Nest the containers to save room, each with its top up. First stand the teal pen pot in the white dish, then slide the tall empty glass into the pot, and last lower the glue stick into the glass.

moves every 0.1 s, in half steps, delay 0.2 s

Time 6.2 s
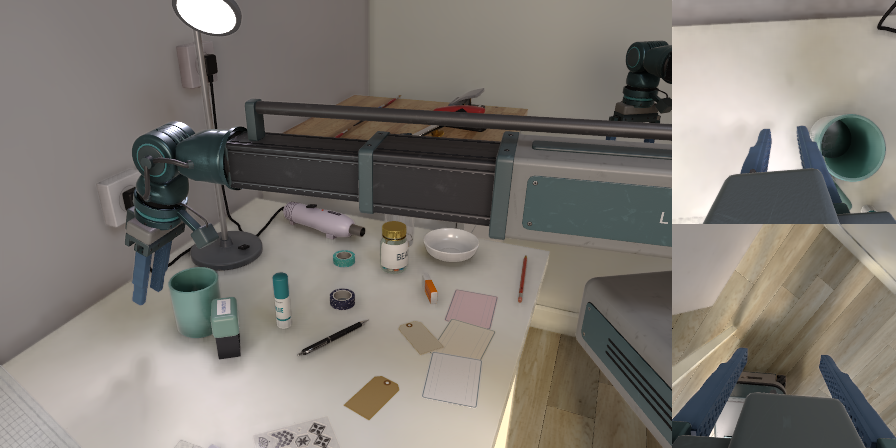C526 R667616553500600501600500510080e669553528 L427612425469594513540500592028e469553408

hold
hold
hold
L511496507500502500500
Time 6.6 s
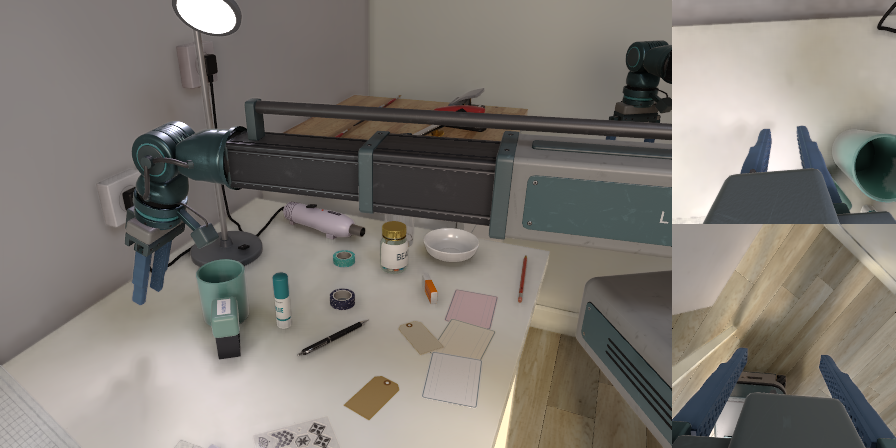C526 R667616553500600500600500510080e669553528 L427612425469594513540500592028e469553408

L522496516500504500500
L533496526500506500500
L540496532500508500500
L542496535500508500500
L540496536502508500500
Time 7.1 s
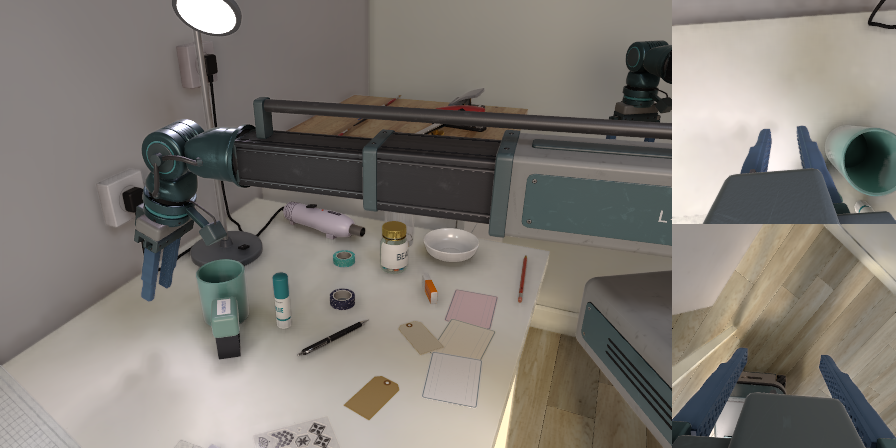C526 R667616553500600500600500510080e669553528 L430612428470594514542500591028e472553410

L534496528502506500500
L524496519500504500500
L513496509
L506496501500502500500
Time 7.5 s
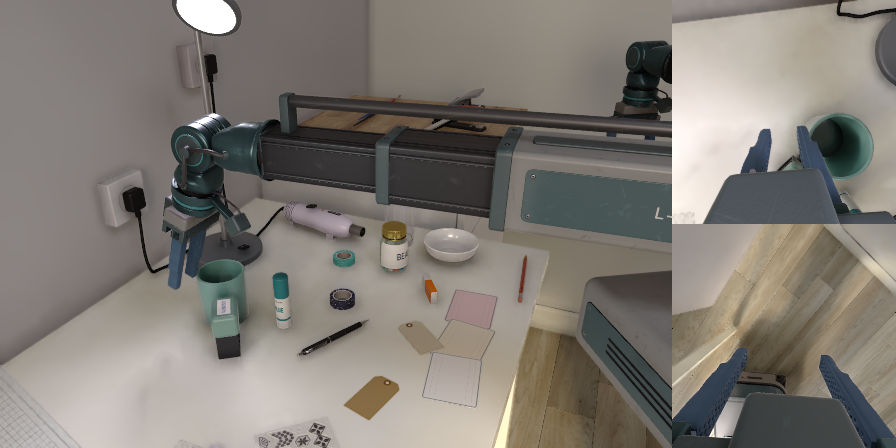C526 R667616554500600500600500510080e669553528 L438612435471594516547500588028e479553414

L502496498
hold
hold
hold
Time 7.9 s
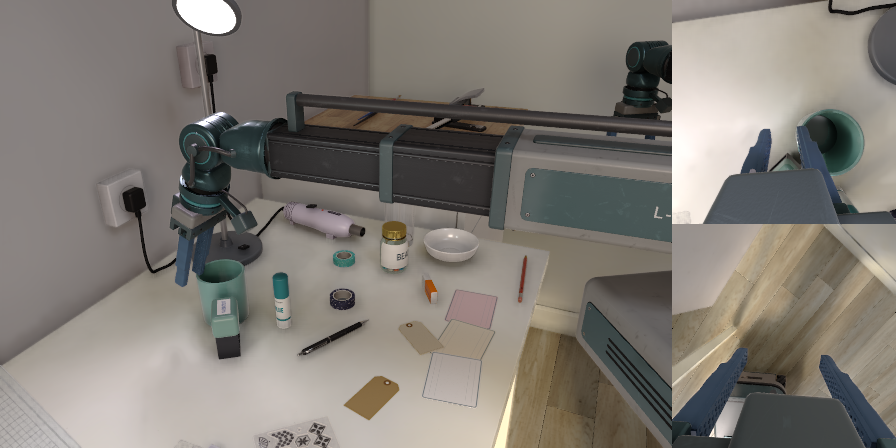C526 R667616553500600501600500510080e669553528 L440612437471594516548500588028e480553415

L504496500
L508496503
L513496505
L513496507
L515496506
L515496506
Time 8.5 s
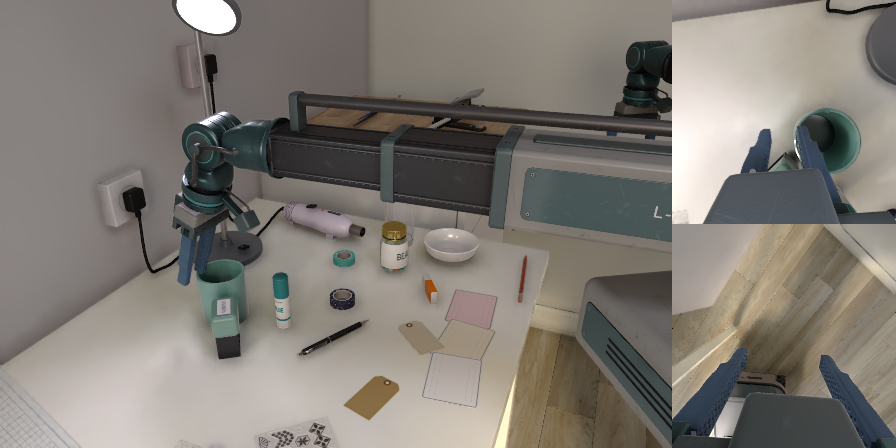C526 R667616553500600500600500510080e669553528 L441612437471594516548500588028e481553416

L513496505
L509496505
hold
hold
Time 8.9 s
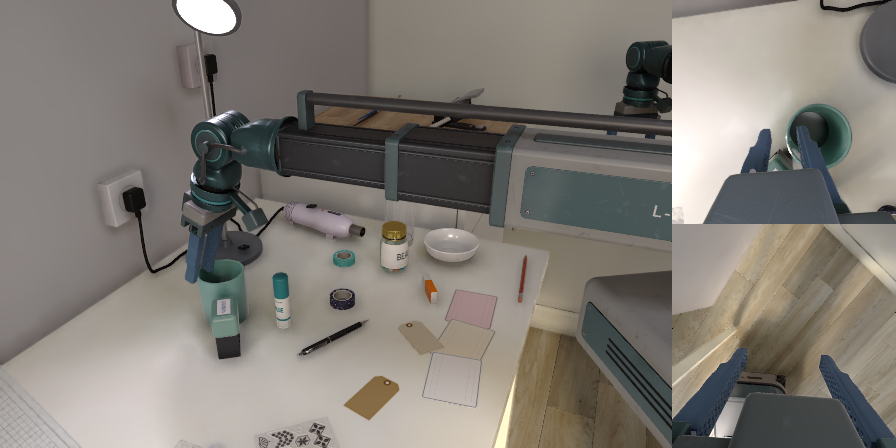C526 R667616553500600500600500510080e669553528 L443612439471594516548500588028e484553417

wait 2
L502498498
R502508500e500510500 L502508498e500510500
R502524500e500528500 L502524498e500528500
R502542498e500542500 L502542498e498542500
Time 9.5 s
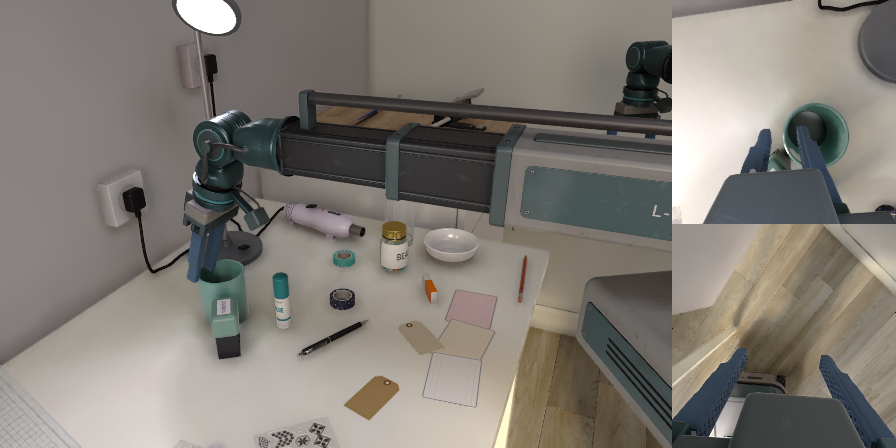C526 R667616553500600500600500510080e669553528 L444612439471594516548500588028e484553418

R500548498e500546498 L502548500e498546502
R500546498e500548500 L502546498e500548500
R502536498e500538500 L502534498e502538500
R502518498e500520500 L502516498e502520500
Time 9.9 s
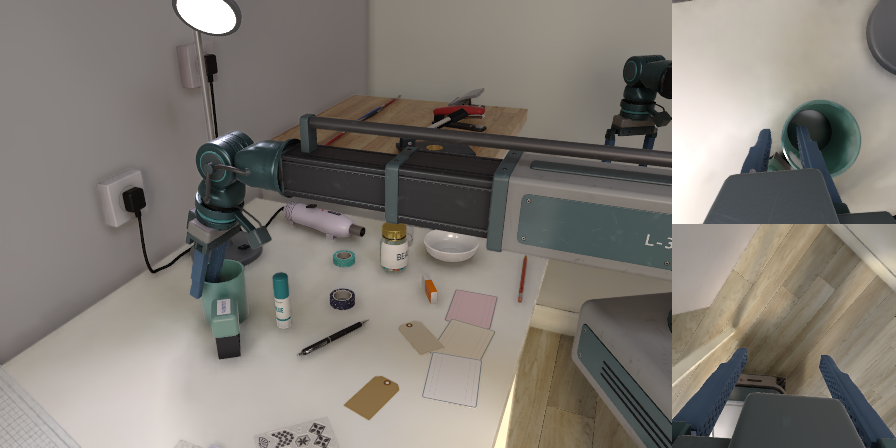C526 R666624554500600500600500510080e669560528 L444621439471594516548500588028e484560418

hold
hold
hold
hold
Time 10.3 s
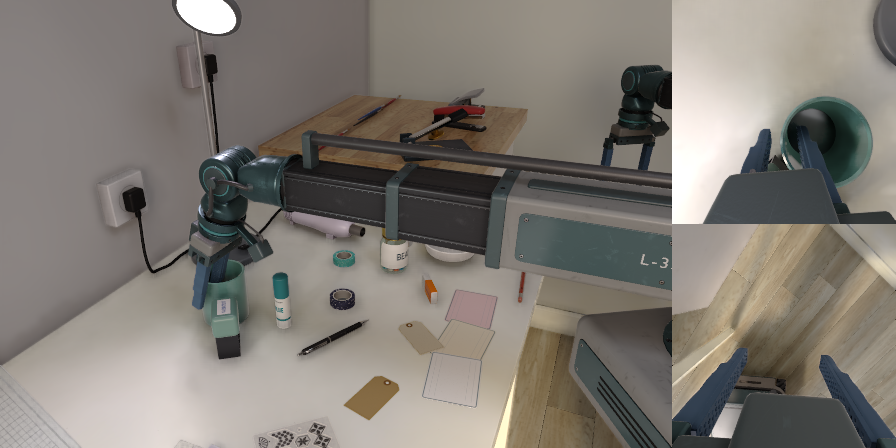C526 R666628553500600501600500510080e669565528 L444625439471594516548500588028e484565417

L502496498500500500472
hold
hold
hold
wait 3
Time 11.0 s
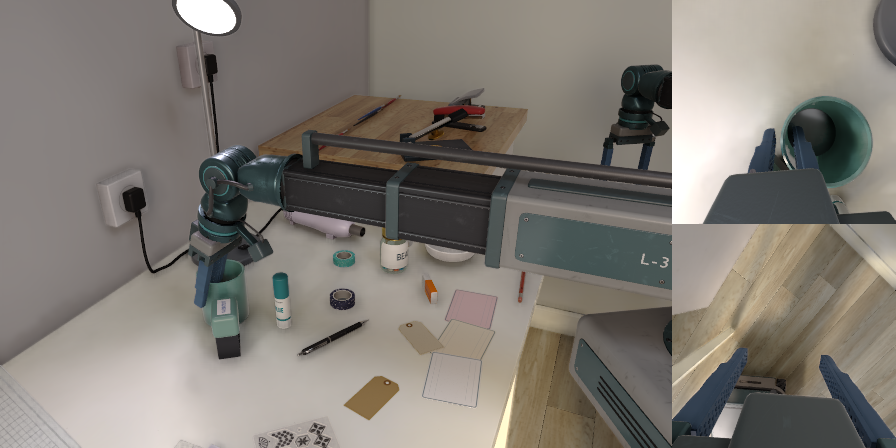C526 R666628553500600500600500510080e669565528 L444625439471594516548500588011e484565417

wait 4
R502496500
R502490500e500492500 L502488500e498492502
R502476498e500478500 L502476500e498478502
R502458498e500464500 L502458500e500464500
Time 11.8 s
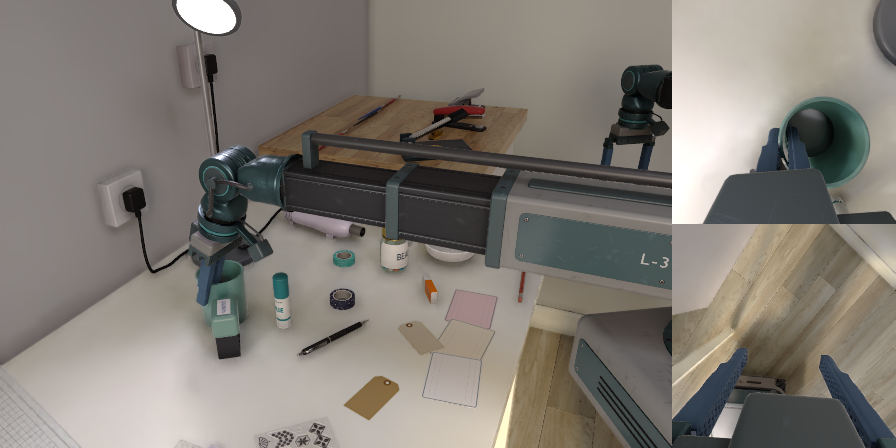C526 R666628554500600500600500510080e669565528 L444625439471594516548500588007e484565417

R502444498e500454500 L502442498e504454498
R502436500e500452500 L502432498e507452495
R502438498e500454500 L502436498e505454495
R502436498e500454500 L502438498e502454498
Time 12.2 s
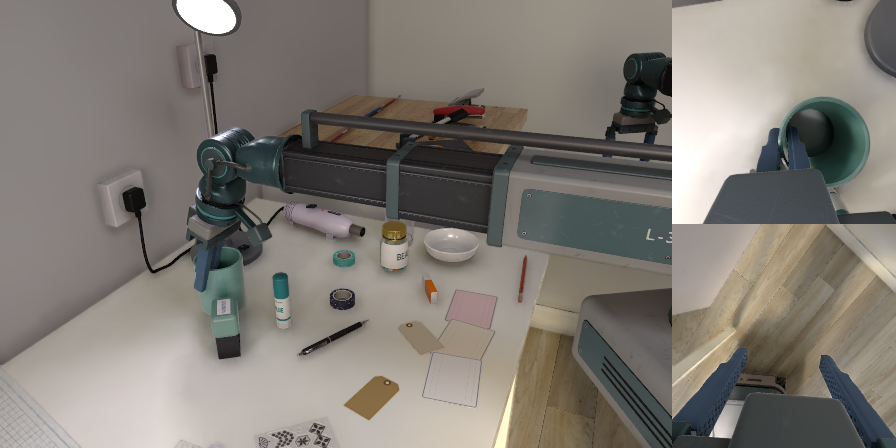C526 R666620554500600500600500510080e669559528 L444617439470594516548500588007e485559418

R502436498e500454500 L502438500e500454498
R502438500e500454500 L502438500e502454498
R502442500e500454500 L502442500e498454500
R502450498e500454500 L502452498e492454503
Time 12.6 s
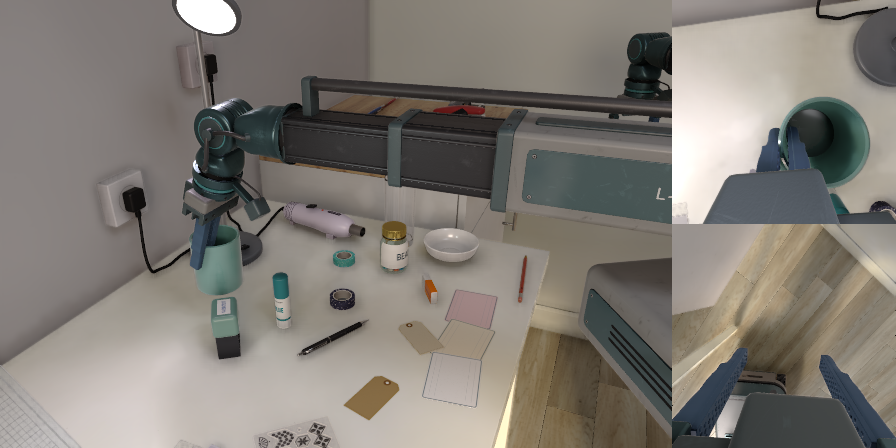C526 R666610553500600500600500510080e669549528 L444606439469594517548500588007e485549417

R502468498e500472500 L502470498e492472503
hold
hold
hold
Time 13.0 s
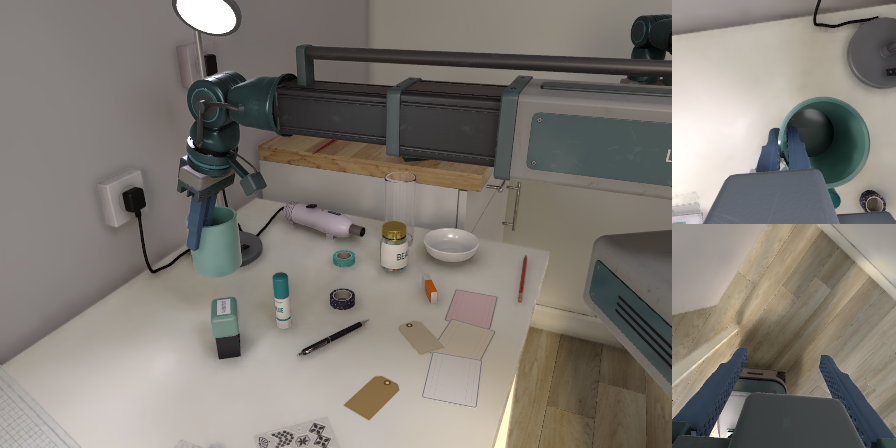C526 R666603553500600501600500510080e669540528 L444599439471594516548500588007e484540418

R502498498 L504496498502500500500
hold
L515496504502502500500
L530494515500506500500
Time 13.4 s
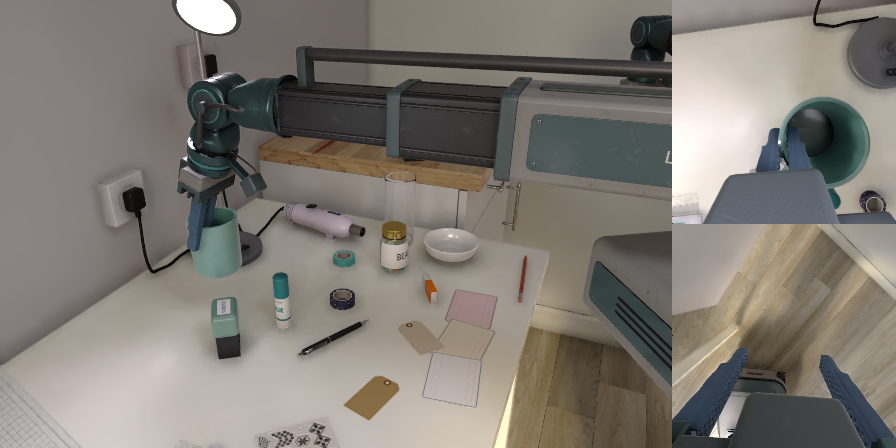C526 R666603554500600500600500510080e669540528 L444599439471594516548500588007e484540417

L556494528500510500500
L575494536500514500500
L590496544500518500500
L592496546500520500500
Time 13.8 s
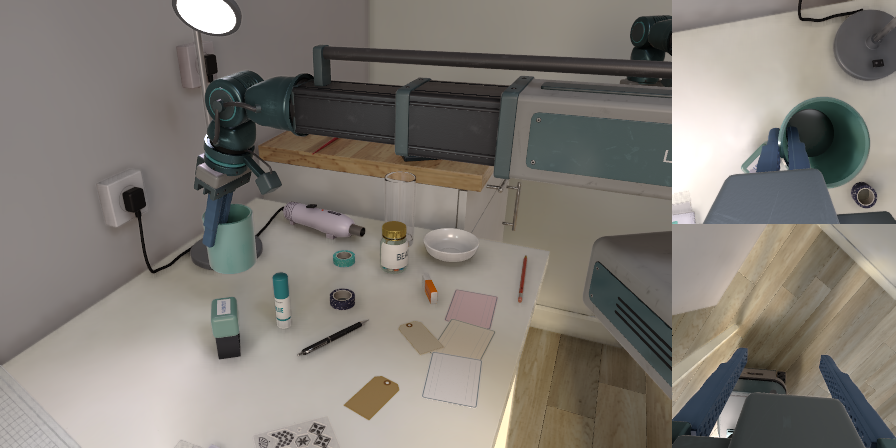C526 R666603554500600501600500510080e669540528 L452599443471594518552500585007e489540419

L596496549502520500500
L598496549502520500500
L596496549502520498500
L596496549500520498500
